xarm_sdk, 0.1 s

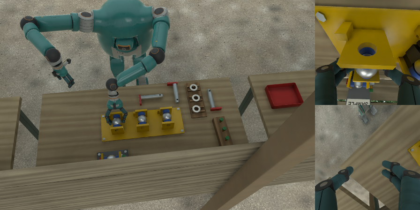R 420 -370 200, -1 -1 -100, 64 76 -1, 66, tips 0 -42 146, 12 41 147, -12 41 147. L 646 -92 69, 56 0 -83, 1 100 0, 59, tips 0 38 145, 12 -39 147, -12 -39 147. Base. Camera 1388 30 1558, -48 8 -87, 12 99 2
right.set_servo_cartesian([419.9, -369.7, 200.3, -179.4, -0.1, 139.8])
right.set_gripper_position(448)
right.move_thumb(0.0, -42.1, 145.9)
right.move_index(11.5, 41.5, 146.6)
right.move_middle(-11.5, 41.5, 146.6)
left.set_servo_cartesian([646.0, -91.6, 69.4, 179.7, 34.3, 179.4])
left.set_gripper_position(401)
left.move_thumb(0.0, 37.8, 145.1)
left.move_index(11.5, -38.5, 146.7)
left.move_middle(-11.5, -39.0, 146.8)
base.move(0.0, 0.0, 0.0)

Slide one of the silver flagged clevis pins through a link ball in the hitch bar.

right.set_servo_cartesian([419.8, -369.6, 200.9, -179.5, -0.1, 139.8])
right.set_gripper_position(451)
right.move_thumb(0.0, -42.4, 145.9)
right.move_index(11.5, 41.1, 146.6)
right.move_middle(-11.5, 42.4, 147.0)
left.set_servo_cartesian([646.1, -91.6, 69.9, 179.6, 34.4, 179.4])
left.set_gripper_position(506)
left.move_thumb(0.0, 46.5, 145.0)
left.move_index(11.5, -45.0, 146.6)
left.move_middle(-11.5, -45.0, 146.8)
base.move(0.1, 0.1, 0.0)
